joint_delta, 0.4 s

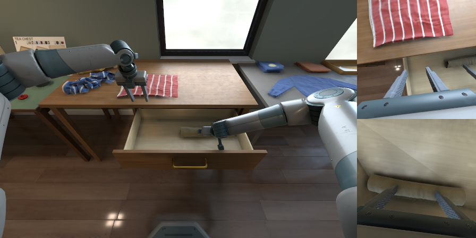R joints 86 34 -125 106 -149 57 103, 674 -194 659, 57 0 -82, 0 100 0, 128. L joints 98 37 -98 93 85 -79 -123, 713 207 899, 24 0 -97, -1 -100 0, 64. Torso joints 602. Base. Head 0 45. Camera 137 0 1329, 70 0 -71, 0 -100 0

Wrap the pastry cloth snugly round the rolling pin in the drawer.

R496498501493498496499500 E500499
